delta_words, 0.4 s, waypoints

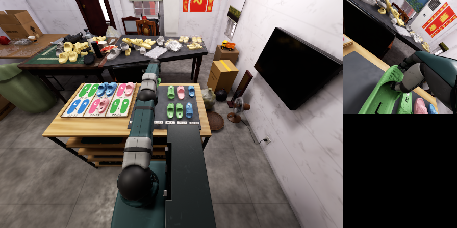R -128 621 916, -5 100 6, 7 -6 100, 39, tips 15 19 124, 21 73 126, 4 73 126. Base. Head -90 50. Camera 746, 0 77 64, 100 0 0

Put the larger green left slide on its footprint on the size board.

R right 2 down 1 away 16 tipaway 5 ccw 7 tipright 7 close 15t501509499i500491498m500493498 B500500500
